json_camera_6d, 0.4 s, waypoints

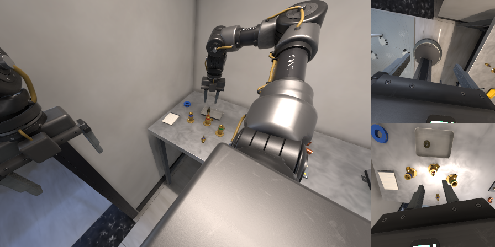R 135 -126 713, 0 72 69, 98 14 -15, 45. L -251 92 285, 0 72 69, 62 -54 57, 110. Camera 579, 0 -72 -69
{"right": {"position": [0.135, -0.126, 0.713], "rotation": [0.200, -0.680, 0.705, 0.980, 0.136, -0.147], "gripper": 0.045}, "left": {"position": [-0.251, 0.092, 0.285], "rotation": [-0.785, -0.428, 0.447, 0.619, -0.543, 0.567], "gripper": 0.110}}

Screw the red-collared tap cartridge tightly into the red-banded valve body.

{"done": true}
